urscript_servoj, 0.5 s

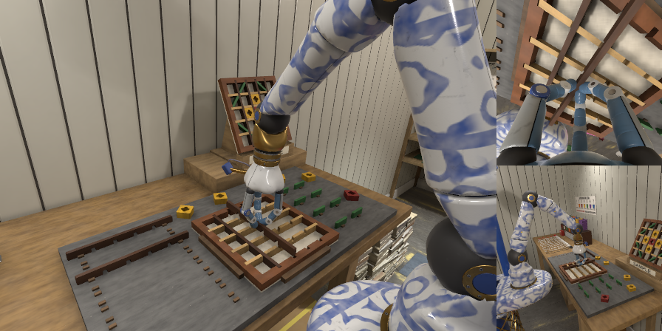R joints -32 20 -27 119 18 45 73, 438 76 67, -1 7 -100, 17 -98 -7, 2, tips 0 -13 146, 5 5 144, -5 5 145. Torso joints 519. Base. Camera -33 403 452, 78 -48 -39, -51 -86 4
servoj([-0.5655, 0.3422, -0.4755, 2.0810, 0.3223, 0.7801, 1.2757])
rq_move(251)
set_thumb([0.000, -0.013, 0.146])
set_index([0.005, 0.005, 0.144])
set_middle([-0.005, 0.005, 0.145])
set_torso([0.519])
set_base([0.000, 0.000, 0.0000])

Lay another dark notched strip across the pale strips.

servoj([-0.5414, 0.3653, -0.4625, 2.0801, 0.3454, 0.7731, 1.2335])
rq_move(223)
set_thumb([0.000, 0.010, 0.132])
set_index([-0.018, -0.010, 0.125])
set_middle([0.017, -0.010, 0.125])
